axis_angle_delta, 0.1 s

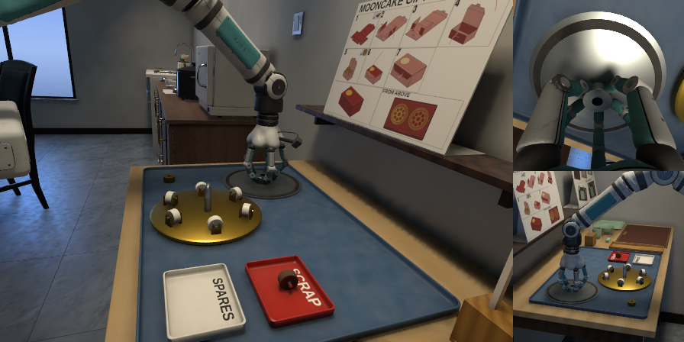R 701 -63 29, 0 0 -100, -79 61 0, 41, tips 0 -29 146, 26 -8 146, 16 22 146, -17 24 146, -29 -10 146. Camera 159 -697 342, 59 73 -34, 79 -61 7

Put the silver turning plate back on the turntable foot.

position: 0.1 -0.1 2.3; gripper: 2.6; thumb: 0.0 1.6 -0.7; index: -2.2 0.7 -1.1; middle: -1.3 -1.8 -1.1; ring: 1.4 -2.0 -1.2; little: 2.3 0.8 -1.1
